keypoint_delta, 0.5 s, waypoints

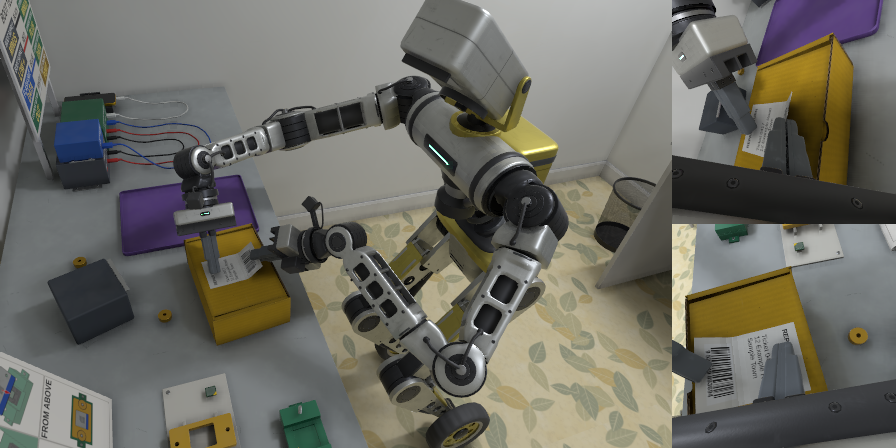R -193 725 685, 23 76 -60, -92 -3 -38, 0. L -111 717 715, -81 51 27, 58 77 26, 0. Base. Camera 817, 4 66 75, 100 -7 0

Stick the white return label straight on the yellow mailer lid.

R500501500504500501496500498 L501498499506508503494493498 B500500500
